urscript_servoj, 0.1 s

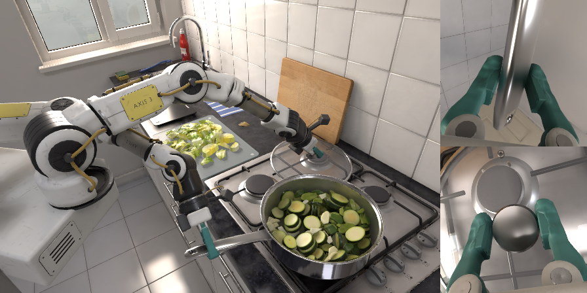R joints 35 76 -20 57 -110 -17 -51, 524 -639 89, 49 -41 -77, -70 -72 -7, 39. L joints -48 97 75 54 132 -40 -152, 76 -440 117, -53 -48 -70, -57 -41 71, 18. Torso joints 846. Camera -268 -615 647, 77 28 -57, 28 -96 -10
servoj([0.6148, 1.3316, -0.3577, 0.9956, -1.9133, -0.2888, -0.8907]) # right
rq_move(115) # right
servoj([-0.8462, 1.6904, 1.3038, 0.9482, 2.3065, -0.7039, -2.6559]) # left
rq_move(191) # left
set_torso([0.846])

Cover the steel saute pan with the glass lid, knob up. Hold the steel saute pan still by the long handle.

servoj([0.6037, 1.2417, -0.3599, 1.0641, -1.9724, -0.3022, -0.8496]) # right
rq_move(255) # right
servoj([-0.8462, 1.6846, 1.2985, 0.9544, 2.3021, -0.7022, -2.6513]) # left
rq_move(254) # left
